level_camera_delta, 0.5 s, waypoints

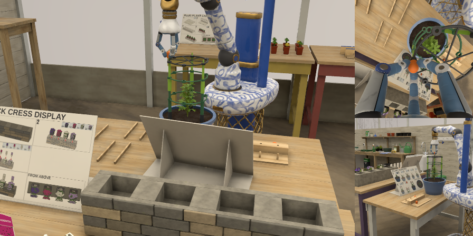R -33 331 1490, -1 100 1, 99 1 -17, 15, tips 0 -17 146, 14 7 146, -12 6 145. Base. Camera 769, 0 39 92, 100 0 0

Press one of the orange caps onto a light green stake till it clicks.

R500506500500500500485t500513494i486488491m511491493
